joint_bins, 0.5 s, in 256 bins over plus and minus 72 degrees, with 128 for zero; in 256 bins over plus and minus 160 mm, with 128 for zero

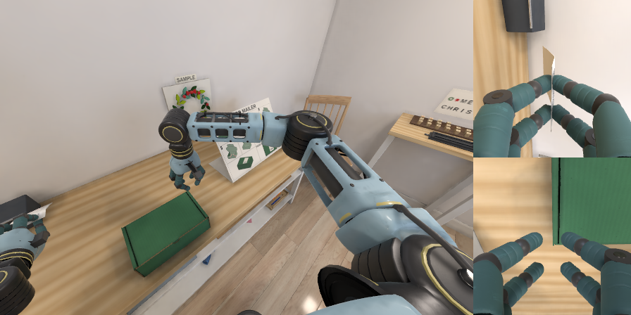R joints 96 25 -92 87 91 -87 -41, 522 -65 965, 10 2 -99, -22 98 0, 17, tips 18 -17 131, 19 17 131, -19 17 131, -19 -17 131. L joints 70 77 -94 125 -10 -65 -78, 566 355 971, 93 29 -23, 22 7 97, 0, tips 19 5 130, 19 -5 130, -19 -5 131, -19 5 131. Torso joints 661. Base. Camera 129 -38 1372, 68 -36 -64, -47 -88 0

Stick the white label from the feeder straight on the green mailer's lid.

128 128 128 128 128 128 128 39 128 128 128 128 128 128 128 128 128 128 128 128 126 100 130 135 131 96 122 0 128 129 128 128 128 128 128 128 127 128 128 128 128 128 128 128
